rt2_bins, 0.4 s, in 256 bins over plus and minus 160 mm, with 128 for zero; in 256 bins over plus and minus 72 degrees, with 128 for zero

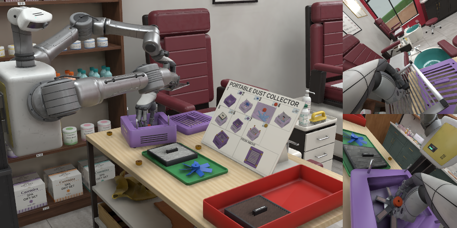R 573 78 63, 1 0 -100, -91 -41 -1, 31, tips 15 27 134, 26 74 135, 6 74 135, -11 44 70. L 780 220 204, 0 0 -100, -94 -34 0, 7, tips 16 -37 134, 25 -60 135, 8 -60 135, -11 -47 60. Base. Camera -277 -1427 669, 52 80 -31, 84 -55 -1

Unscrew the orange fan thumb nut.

0 128 128 128 128 128 43 197 128 131 128 127 125 128 128 125 128 128 128 128 128 128 128 128 128 128 255 128 128 128 128 128 128 128 128 128 128 128 128 128 128 128
